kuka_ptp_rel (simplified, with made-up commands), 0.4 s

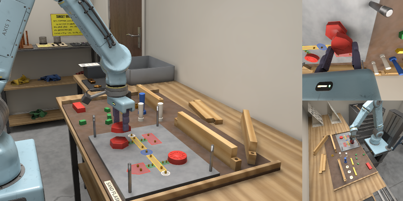R joints 8 17 8 130 -13 39 -17, 425 -8 84, 0 1 -100, -16 99 1, 48. Torso joints 457. Base. Camera 162 -840 445, 39 86 -32, 91 -41 1

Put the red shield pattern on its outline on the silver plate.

PTP_REL {A1 11.28, A2 1.32, A3 -3.63, A4 -2.17, A5 1.14, A6 0.98, A7 -10.63}
GRIP(38.3)
